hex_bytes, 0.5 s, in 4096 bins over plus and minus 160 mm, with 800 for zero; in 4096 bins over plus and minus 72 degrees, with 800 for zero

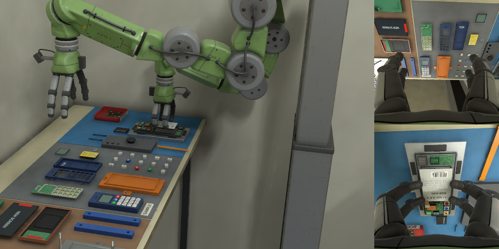R -53 715 1813, 0 100 0, -20 0 -98, 49, tips 18 -33 134, 18 32 134, -18 32 134, -18 -32 134. L -297 506 1409, 0 100 0, 20 0 98, 126, tips 18 74 147, 18 -74 147, -18 -74 147, -18 74 147. Base. Camera 1616, 1 37 93, 100 -4 0

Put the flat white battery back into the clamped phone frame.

7FB80285D800800800BAD8008217ED8007C77DF8007C07D980083A7E1800800800800800800000800800800800800800800800800800800800800800800
